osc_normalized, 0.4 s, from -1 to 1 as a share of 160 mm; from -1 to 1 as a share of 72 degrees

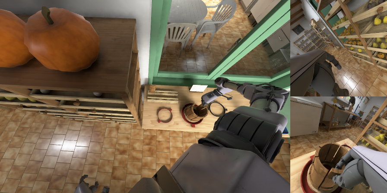R 47 -604 175, -19 4 -98, 36 93 -3, 0, tips 15 36 124, 21 55 125, 5 45 63, -12 43 56, -28 41 51. L 230 349 319, 16 7 -98, -89 -42 -17, 34, tips 15 -12 124, 23 -80 125, 5 -43 74, -11 -40 66, -27 -38 60. Base. Head -41 68. Camera 203 -38 1010, 28 -25 -93, -66 -75 0

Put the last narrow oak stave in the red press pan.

[-0.003, 0.003, -0.032, -0.005, -0.005, 0.014, 1.00, 0.000, 0.000, 0.000, 0.000, 0.000, 0.000, 0.000, 0.000, 0.000, 0.000, 0.000, 0.000, 0.000, 0.000, 0.000, 0.000, 0.000, 0.000, 0.000, 0.000, 0.000, 0.29, 0.000, 0.000, 0.000, 0.000, 0.000, 0.000, 0.000, 0.000, 0.000, 0.000, 0.000, 0.000, 0.000, 0.000, 0.000, 0.000, 0.000, 0.000, 0.000, 0.000]
